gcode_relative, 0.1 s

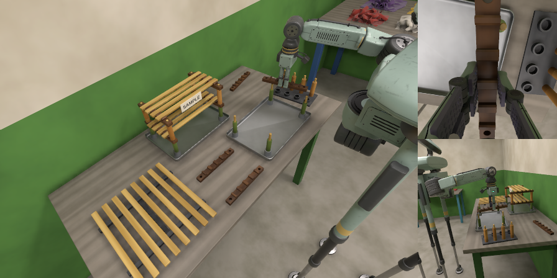R 645 -192 929, 0 0 -100, 33 -94 0, 23. Base. Camera 99 607 1552, 58 -36 -73, -61 -78 -10

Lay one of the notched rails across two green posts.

G91 G1 X-6.8 Y2.7 Z0.0 A0.0 B0.1 C-2.8 S0.0
